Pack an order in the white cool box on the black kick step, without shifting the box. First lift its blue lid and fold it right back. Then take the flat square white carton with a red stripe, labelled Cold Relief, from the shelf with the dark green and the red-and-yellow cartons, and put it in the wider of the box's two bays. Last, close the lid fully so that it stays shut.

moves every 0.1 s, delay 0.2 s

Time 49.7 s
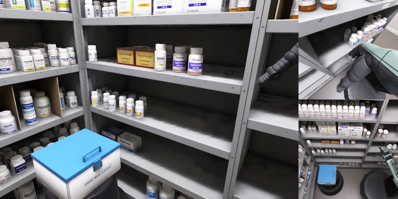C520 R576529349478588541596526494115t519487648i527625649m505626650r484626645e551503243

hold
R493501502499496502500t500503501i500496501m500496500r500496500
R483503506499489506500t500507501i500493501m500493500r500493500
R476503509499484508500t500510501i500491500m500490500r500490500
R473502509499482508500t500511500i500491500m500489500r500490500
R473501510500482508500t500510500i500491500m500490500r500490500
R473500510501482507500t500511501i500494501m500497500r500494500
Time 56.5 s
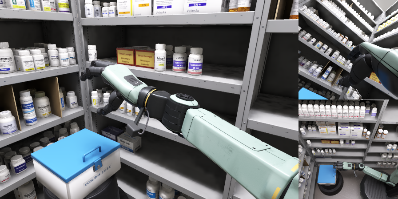C520 R461545383428547551462412527085t519504649i527608650m505608650r484609645e559542276

R500519500e500520500
R500519500e500520500
R500521500e500520500
R500521500e500520500
R500520500e500520500
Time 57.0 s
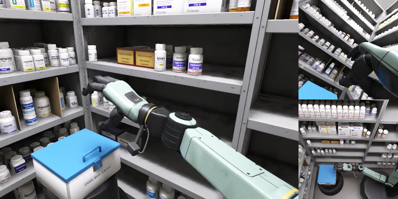C520 R461556383428547551462412527085t519504649i527608650m505608650r484609645e559553276

R500519500e500520500
R500518500e500520500
R500520500e500520500
R500520500e500520500
R500521500e500520500
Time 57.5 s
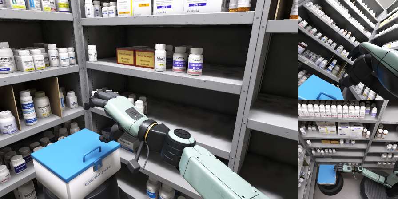C520 R461567383428547551462412527085t519504649i527608650m505608650r484609645e559564276

R500519500e500520500
R500520500e500520500
R500520500e500520500
R500520500e500520500
R500519500e500520500
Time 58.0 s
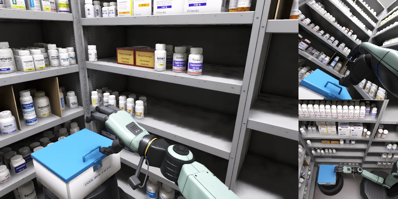C520 R461577383428547551462412527085t519504649i527608650m505608650r484609645e559575276

R500520500e500520500
R500520500e500520500
R500520500e500520500
R500520500e500520500
R500520499e500520500
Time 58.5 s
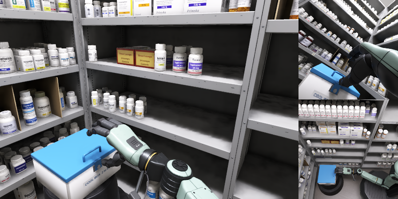C520 R461589383428547551462412527085t519504649i527608650m505608650r484609645e559586276

R500520499e500520500
R500518500e500520500
R500514500e500520500
R500510500e500516500
R500507500e500509500
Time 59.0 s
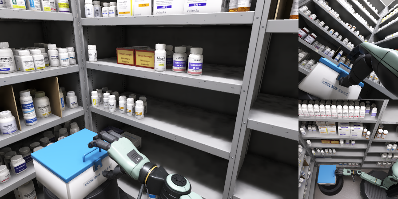C520 R461600383428547551462412527085t519504649i527608650m505608650r484609645e559597276

R500504500e500503500
hold
hold
hold
hold
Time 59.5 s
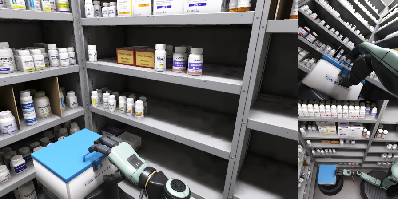C520 R461603383428547551462412527085t519504649i527608650m505608650r484609645e559602276

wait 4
R493504511
R487507521
R485505521
R487500514
R492493507
R497487502
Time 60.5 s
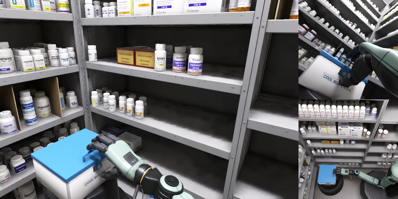C520 R456605390428547551462412527085t519504649i527608650m505608650r484609645e555602283

R500481500
R500477500t500501500
R498469501t500502500
R496460503
R492457505t500502500
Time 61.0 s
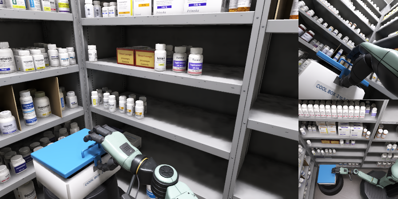C520 R454599392428547551461412527086t519503649i527608650m505608650r484609645e554602285

R489457507499500500500t500502500
R486459509499500499500
R483462511498500498500
R480464513497500496500
R475463516497500495500
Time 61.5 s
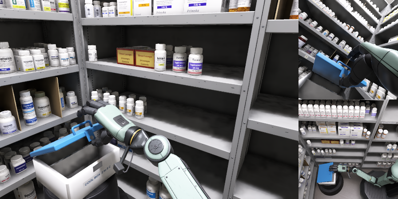C520 R449575395429548550460413528084t519504648i527608650m505608650r484609645e549602293

R470463520497500495500
R466467523496500494500
R463470524496500493500
R461475526496501493500
R459480527495501493500
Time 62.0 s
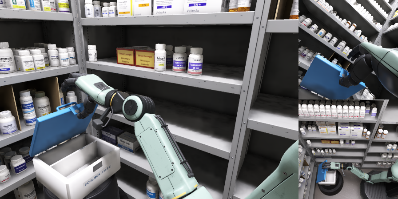C520 R435556406433558546453419534084t519504648i527608650m505608650r484609645e532595315

R458486527495500493500t500499500
R460491525496500493500
R467495521497500494500
R474498516498500496500
R477501514498500496500
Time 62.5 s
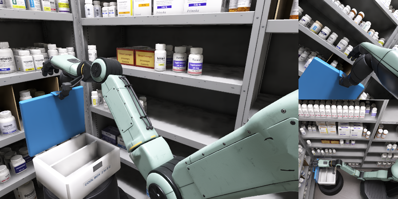C520 R414546421442571540442430542085t519504649i527608650m505608650r484609645e512577335

R479502513498500496500
R488502508
R496502502
hold
hold
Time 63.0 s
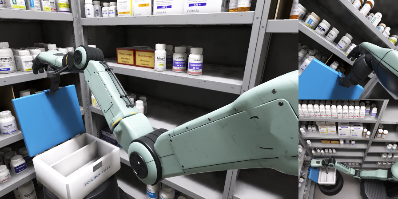C520 R403546429448577537438436545085t519504648i527608650m505608650r484609645e503566343

hold
hold
R520493492500502501500
R539487487500505501500
R537485494500511502500
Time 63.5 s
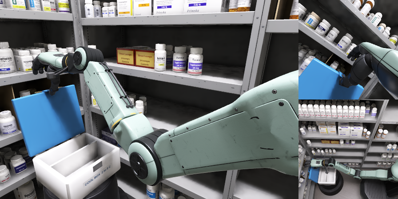C520 R403546428448576537438436545085t519504648i527608650m505608650r484609645e503566342

R524487505500516504500
R515490511500518504500
R514490512501519504500
R513489512501519504500
R512490513501518504500
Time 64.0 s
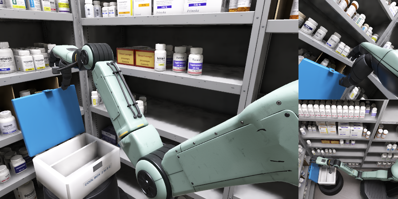C520 R418539428453573549453432557085t519504648i527608650m505608650r484609645e507573337

R512489514502518504500
R511490514502519504500
R511490514501519504500
R510490514501519504500
R510490514502519504500
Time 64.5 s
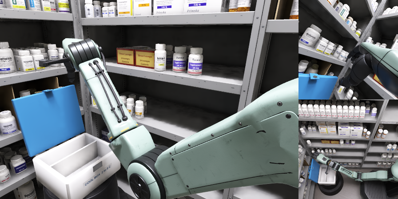C520 R426533435466568564481428567085t519504648i527608650m505608650r484609645e503572334

R510491514502519504500
R509490515502519504500
R509490516502519504500
R509490515502519505500
R509490515502518505500
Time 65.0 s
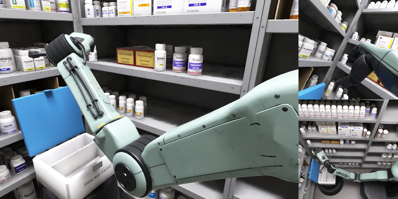C520 R433528444484564575511426566085t519504648i527608650m505608650r484609645e495565335

R509490516501518504500
R509491516501518504500
R508490516502518505500
R508490515502518505500
R507491513501515504500
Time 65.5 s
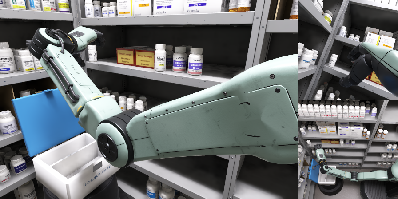C520 R440522452505562579539426555085t519504648i527608650m505608650r484609645e487551340

R506493511501512503500
R505494510501511502500
R504496507500508502500
R502498503
hold
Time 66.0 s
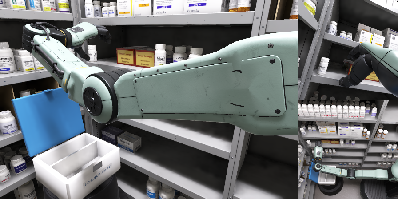C520 R444518459522560577558428539085t519504648i527608650m505608650r484609645e480530347

hold
hold
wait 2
R506504517504498499500
R511509534508495499500
R515511540509494500500
